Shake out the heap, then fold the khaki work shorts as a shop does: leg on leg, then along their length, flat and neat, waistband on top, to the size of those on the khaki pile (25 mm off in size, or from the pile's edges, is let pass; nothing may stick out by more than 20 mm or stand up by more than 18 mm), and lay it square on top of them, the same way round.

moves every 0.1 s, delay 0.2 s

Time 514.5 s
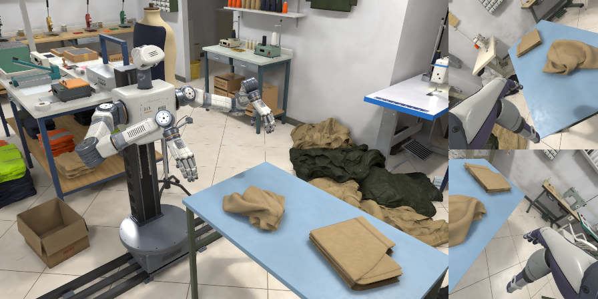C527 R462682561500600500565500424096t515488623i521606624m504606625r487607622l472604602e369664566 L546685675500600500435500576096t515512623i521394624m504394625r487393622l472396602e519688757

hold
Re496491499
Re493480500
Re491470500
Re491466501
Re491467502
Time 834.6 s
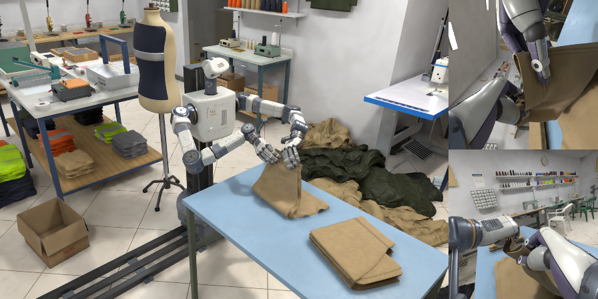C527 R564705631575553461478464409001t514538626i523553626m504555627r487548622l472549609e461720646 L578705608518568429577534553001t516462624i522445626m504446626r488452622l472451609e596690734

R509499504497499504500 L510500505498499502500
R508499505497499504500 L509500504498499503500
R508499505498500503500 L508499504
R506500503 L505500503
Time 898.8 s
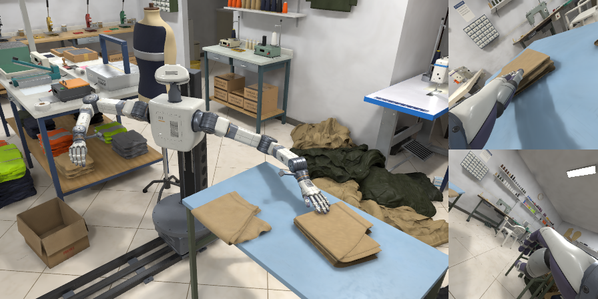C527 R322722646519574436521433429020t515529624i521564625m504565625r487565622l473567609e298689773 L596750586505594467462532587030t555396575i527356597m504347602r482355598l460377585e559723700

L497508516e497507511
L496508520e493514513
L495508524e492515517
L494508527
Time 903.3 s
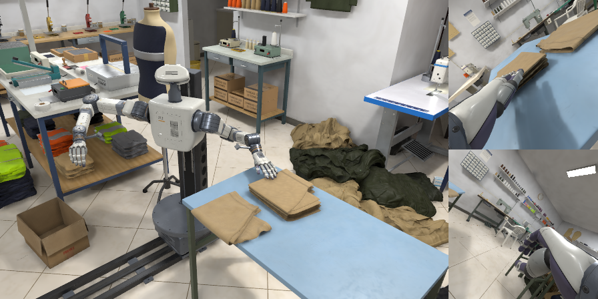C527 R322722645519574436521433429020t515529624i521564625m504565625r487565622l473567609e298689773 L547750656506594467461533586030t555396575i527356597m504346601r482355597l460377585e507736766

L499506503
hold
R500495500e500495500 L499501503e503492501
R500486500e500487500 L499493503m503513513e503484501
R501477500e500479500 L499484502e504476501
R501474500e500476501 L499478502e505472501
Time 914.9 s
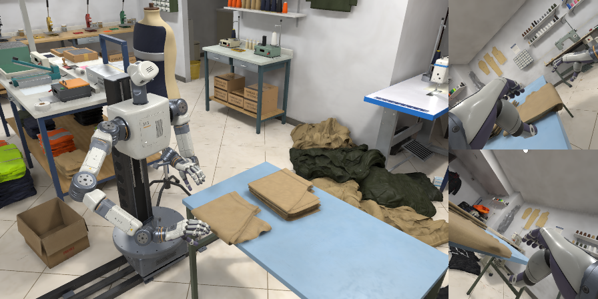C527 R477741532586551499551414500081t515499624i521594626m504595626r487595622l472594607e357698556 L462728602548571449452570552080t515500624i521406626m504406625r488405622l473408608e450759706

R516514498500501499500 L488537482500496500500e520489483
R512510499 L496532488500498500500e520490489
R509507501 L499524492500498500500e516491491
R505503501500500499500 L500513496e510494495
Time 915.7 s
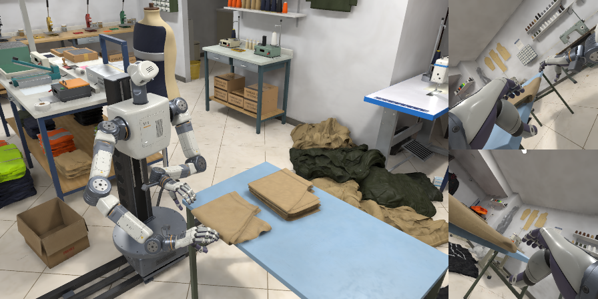C527 R486748531588548499548412499081t515499624i521594626m504595626r487595622l472594607e370705559 L454746591553570453447571547080t515500624i521406626m504406625r488405622l473408608e459752694

R503500501 L502500497e504497497
R505500503 L505500495e509494494
R509500505 L509500491e516490490
R512500506 L512500489e520486488
R516499508 L514499485e521483486
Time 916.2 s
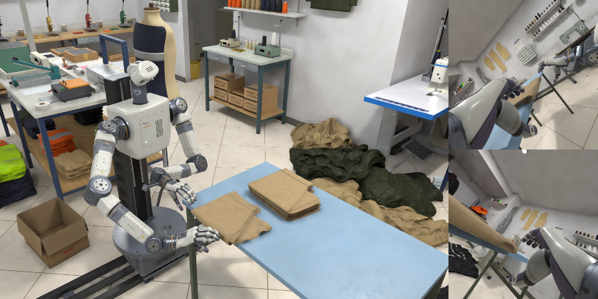C527 R487748531588548499548412499081t515499624i521594626m504595626r487595622l472594607e371705559 L456746590553570453447571547080t515500624i521406626m504406625r488405622l473408608e460751693

R519498508 L517500483e517485487
R521498510 L518500482e516484487
R520499509 L518500482e516484487
R518498509 L517499483e514484488
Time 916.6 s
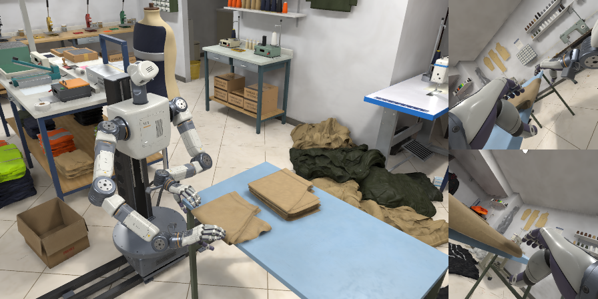C527 R492748534588548499548412499081t515499624i521594626m504595626r487595622l472594607e374706560 L460746585553570453447571547080t515500624i521406626m504406625r488405622l473408608e468745688

R515499507 L514500486e512486490
R512499506 L510499489e510487492
R508500504 L507500493e509489493
R505500503 L504500496
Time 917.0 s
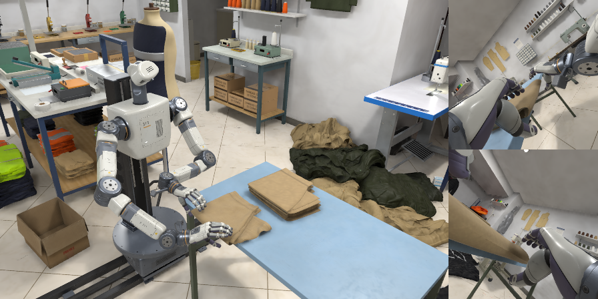C527 R499747537588548499548412499081t515499624i521594626m504595626r487595622l472594607e379707561 L467746579553570453447571547080t515500624i521406626m504406625r488405622l473408608e473740684

hold
hold
hold
R500499500t500506500i500495500m500494500r500495500l500494502 L500499500t500493501i500504500m500506500r500506500l499506501
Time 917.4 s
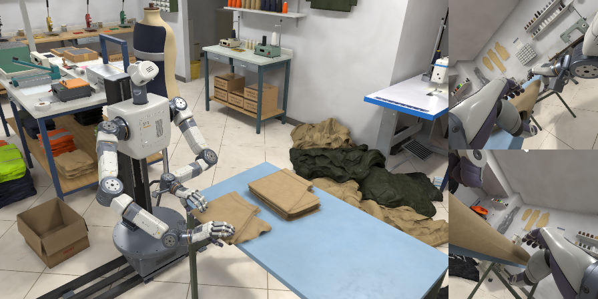C527 R501747538588548499548412499081t515499624i521594626m504595626r487595622l472594607e381708562 L469746577553570453447571547080t515500624i521406626m504406625r488405622l473408608e475737682

R500498500t500512500i500489500m500488500r500489500l500488502 Lt500487501i500510500m500512500r500512500l499513501
R500497500t500512500i500489500m500488500r500489500l500487501 Lt500488500i500510500m500512500r500512500
Rt500512500i500489500m500488500r500489500l500491499 L500499500t500491500i500509500m500512500r500512500
R500498500t500511500i500489500m500488500r500488500l500491499 Lt500492500i500510500m499512500r500512500l500508499
R500498500t500510500i500488500m500488500r500488500l500495500 L501498500t500491500i500511500m499512500r500512500l500504500
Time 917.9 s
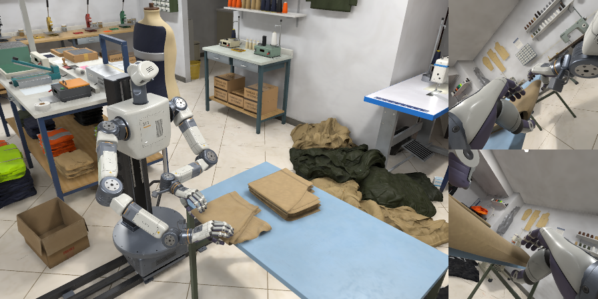C527 R501746539588548499548412499058t515510624i521584626m504583626r487584622l473580610e381707561 L469746577553570453447571547057t515489625i521415626m505417626r488417622l472421610e475737682

R500497500t500509500i500495500m500494500r500494500l500494500 Lt500491500i500512500m500505500r500505500l500505500
R500497500t500503500i500494500m500496500r500495499l500497500 Lt500496500i500507500m500504500r500504500
Rt500503500 L500499500t500496500
R501498500t501505499i500495499m500497499r500493500l500494500 Lt501493498i500505498m500504499r500508500l500507500
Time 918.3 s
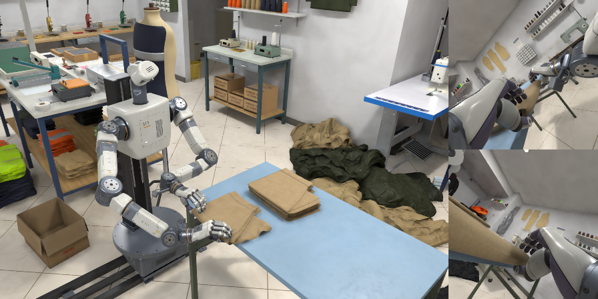C527 R501746539588548499548412499035t515522624i521573626m504571626r487572622l473573609e381707561 L469745577553570453447571547036t515479625i521428626m504429626r488429622l472427609e475737682

Rt501518496i500490498m500494498r500493500l500494500 Lt501481495i500511497m500506498l500508500
Rt502523494i500488497m500492498r500494500l500494500 Lt502480494i500513497m500507498r500506500
Rt501513496i500492498m500494499r500496500l500496500 Lt501490497i500506499m500504499
Rt500502500i500497500r500496500l500496500 Lt500499500r500503500l501503500
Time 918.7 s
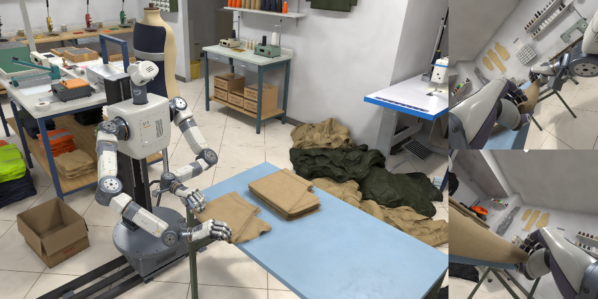C527 R502745538588548499548412499018t516532623i521564624m504566624r487565622l472567609e380706561 L469745577553570453447571547018t516468622i521436624m504434624r488436622l472434609e475737682

Rt499497501i500499500r500496500l500496500 Lt500504502i500501501m500500501r500503500
Rt499496502i500501501m500499501 Lt500504502i500500501
Rt499496502r500497500l500497500 Lt500504502r500502500l500502500
Lt500502501i500501500m500502500r500503500l500503500
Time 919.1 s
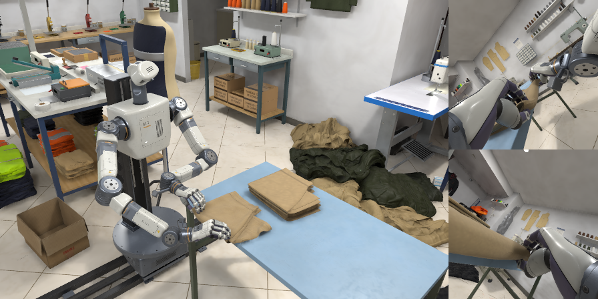C527 R502745539588548499548412499010t516536622i521561624m504562624r487561622l472563609e381706561 L469745577553570453447571547014t515466622i521438624m504436624r488439622l473437609e475737682

Rt500498500m500499500r500497500l500498500
Rt500499500i500499500l500498500 Ll500502500
Rm500499500 Lr500502500
Ll500501500
Rt500505499i500497500m500498500 Lt500495499i500504499m500502500
Rt501517495i500492498m500495499 Lt501483495i499509497m500505499
Rt503528489i499486495m500492497r500499500 Lt503472489i499515494m501508497
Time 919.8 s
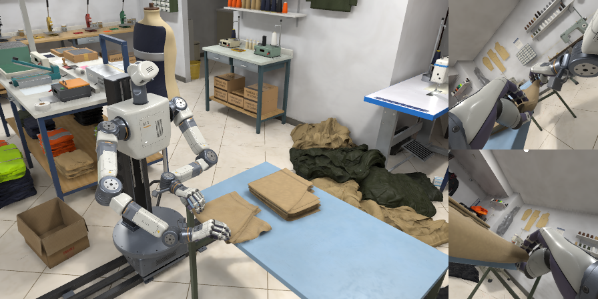C527 R502745539588548499548412499016t515531624i521561625m504561625r487557622l472558609e381706561 L469745577553570453447571547017t515470624i521438625m504438625r487443622l473441609e475737682

Rt503530486i499484493m500491496r500498500l500499500 Lt504470486i499517493m501509496r500501499l500501500
Rr500497500l500498500 Ll500502500
Rm501491497 Lt503475488r500502500
Rt504528487i499483494r501496499l500498500 Li499518493m500510496
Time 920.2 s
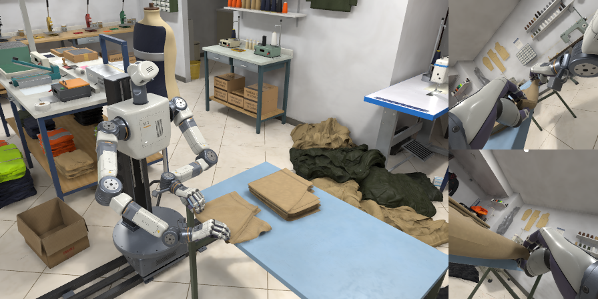C527 R502745539588548499548412499006t516538622i521558624m504558624r487558622l472558609e381706561 L469745577553570453447571547006t516461622i521441624m504440625r487443622l473442609e475737682

R500500500i499483493 Lt503475488i499519493r500503500l500501500
Rt504529486i499482493m500490496r501496499l500498500 Ll500501500
Ri499481493r500496499 Lt503474487m500510496r500503499
Rr500496499 Lt503473487i497519492m500511496l500502500
Rt504530485i500481492m501490495r500496499l500499500
Ri501481492m501489496l500499500 Li497520492
R500500499t504531485r501496499 Lt503472487r500503500
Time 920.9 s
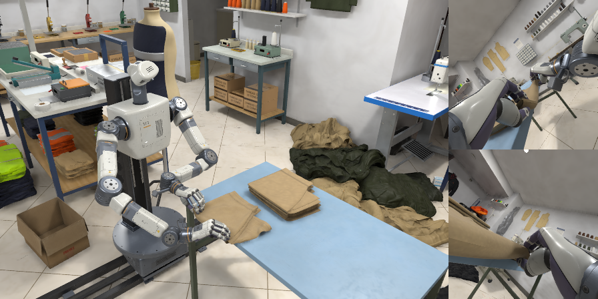C527 R501745539588548499548412499005t515538623i519558625m503557625r487555623l472554609e380707561 L469745577553570453447571547005t516461622i522441625m504441625r487445622l472445609e475737682

R500497499 L500497501i498521492m501511496l500501500
R500493500i500480492m501489495l500499500 L500493501t503472486
R501487500t504532485r500496499 L501488501t503471486i498522491m501512495r501503499l500501500
R501483500 L500483501m501512495r501503499l500501500
R502478501i499480491l500499500 L501477501m501512495l500501500
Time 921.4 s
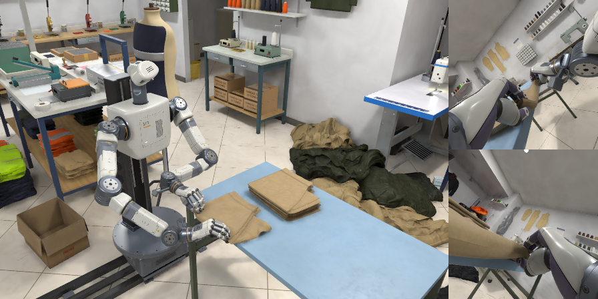C527 R501744539588548499548412499005t515537623i520558625m503556626r487554623l472553609e380706561 L469744577553570453447571547005t516461623i522441626m503441626r487446623l472446609e476736682

R502473502t504533484i498479491m501488495 L501473502t502470485m501512495r500503499l500501500e507490495
R503470502r501496499 L503471502l500501500e509489495
R504470502i492482492l500499500 L504471503t501469485e509489495
R506471503t502535483i490484493m501487494r501495499 L505471503e508490496
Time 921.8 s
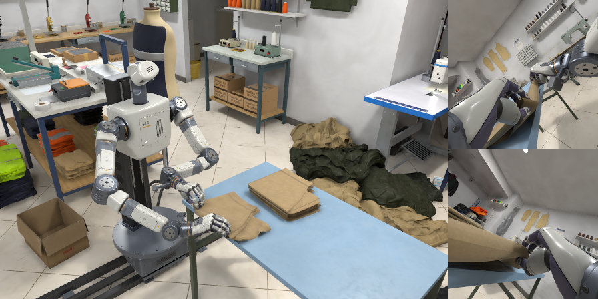C527 R502736539588548499548412499005t518537624i528556625m504557626r487553623l472552609e377703559 L470736577553570453447571547004t518462623i527442626m504443626r487449622l472447609e477734680

R507471504i492482492l500499500 L506471504i493521491m501512494l500501500
R508471504i498480491r500497499 L507471505t501469484r500501500
R509472504e503485497 L508472505i493522491
R510472504i502479491 L509472505
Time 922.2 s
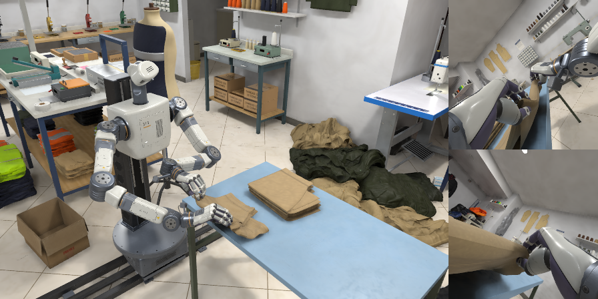C527 R504725540588548499548412499005t515537624i520556626m504556626r487551623l472551609e376698557 L472725578553570453447571547004t518461623i527442626m503443626r487450622l472448609e480730679

R510473505 L510473505t502469484
R507481504 L507480504i499524490r500501500
R503490501
Rt505535483
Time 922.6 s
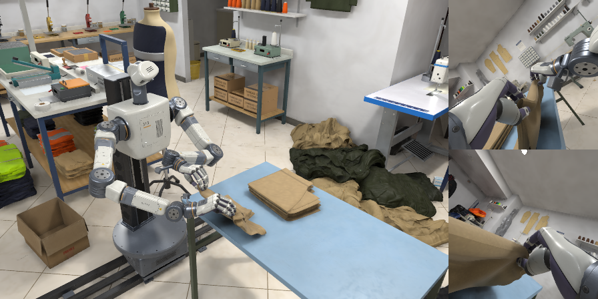C527 R507715542588548499548412499005t514537624i519556626m504556626r487550623l472551609e377693557 L475715580553570453447571547004t516461623i520441626m503443626r487450622l472449609e483727678

hold
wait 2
Rm501487494l500499500
hold
hold
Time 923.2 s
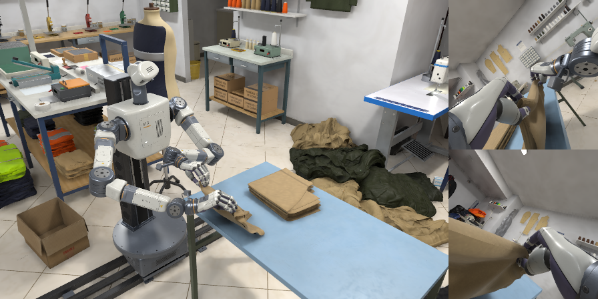C527 R508712542588548499548412499005t514537624i519556626m504556626r487550623l472551609e377692556 L476712581553570453447571547003t517461623i516441626m503444626r487451622l472449609e484726678

hold
R500499500
hold
R501497501 L501497501
R505489503 L504489503e506493500
R509480505 L509480506e509489500
R513474507 L511474507e511487500
R513473507 L513473508
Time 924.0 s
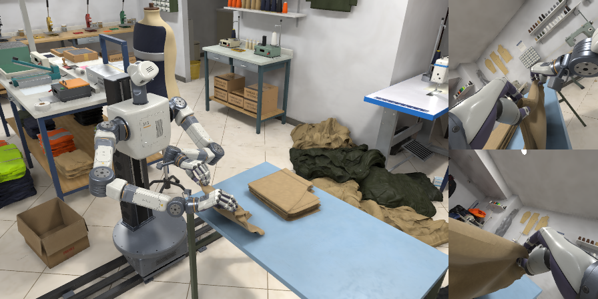C527 R509711543588548499548412499005t514537624i519556626m505556627r487550623l472550609e377692556 L476711581553570453447571547003t517461623i516441626m503444626r487451622l472449609e484725678

R514474507 L513474508
R514475507 L514475509
R515475508 L514476509
R515475508 L515475509
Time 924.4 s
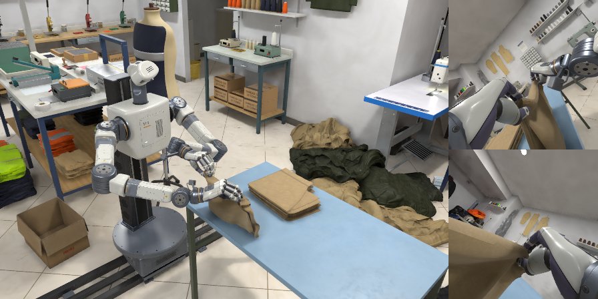C527 R514700546588548499548412499005t514537624i519556626m505556627r487550623l472550609e380688557 L482700584553570453447571547003t517461623i516441626m503444626r487451622l472449609e488721678

R515475509 L515476509
R516475508 L515476509e512486503
R516477508 L515476509
R516476508 L515475509
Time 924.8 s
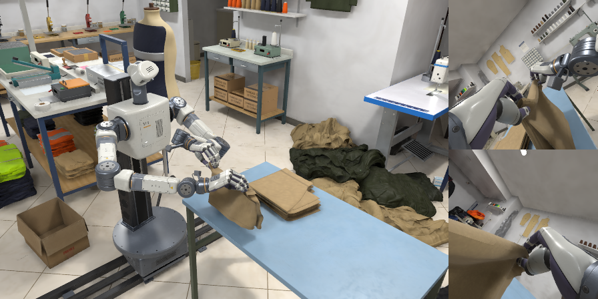C527 R519692548588548499548412499005t514537624i519556626m505556627r487550623l472550609e385686557 L487692587553570453447571547003t517461623i516441626m503444626r487451622l472449609e492717679

R515476508 L516476509
R516475509 L515476509
R516476508 L516477509
R517477509 L516476509
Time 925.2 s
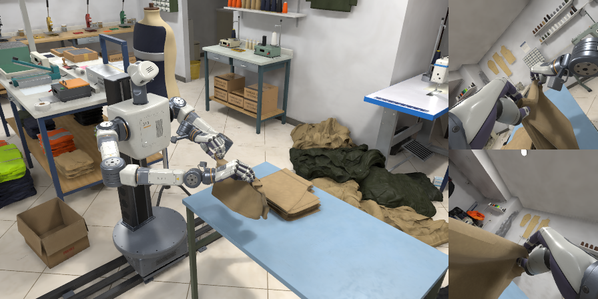C527 R526682552588548499548412499005t514537624i519556626m505556627r487550623l472550609e390682559 L493682590553570453447571547003t517461623i516441626m503444626r487451622l472449609e496712681

R517477508 L517477509
R517478508 L516477509e510484505
R515480507 L515480508
R513483507 L513483507
